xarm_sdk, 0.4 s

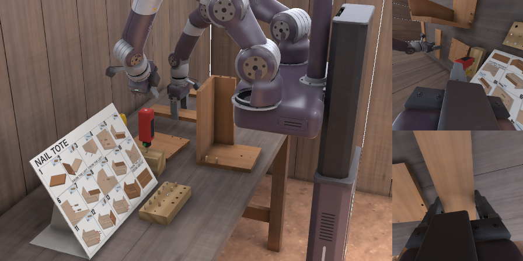R 512 -343 824, 0 -1 -100, -5 -100 1, 75. L 413 92 1073, 1 -65 -76, 2 76 -65, 0. Base. Camera -269 1471 1663, 33 -84 -42, -93 -36 0
right.set_servo_cartesian([512.4, -343.3, 823.9, 179.6, -0.2, -2.6])
right.set_gripper_position(680)
left.set_servo_cartesian([412.7, 91.5, 1073.5, -139.7, 1.1, 179.8])
left.set_gripper_position(0)
base.move(0.0, 0.0, 0.0)

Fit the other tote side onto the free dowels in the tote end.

right.set_servo_cartesian([509.7, -343.0, 826.0, 179.6, -0.5, -2.6])
right.set_gripper_position(586)
left.set_servo_cartesian([408.7, 91.6, 1075.0, -139.7, 1.3, 179.8])
base.move(-62.8, 7.2, -0.1)
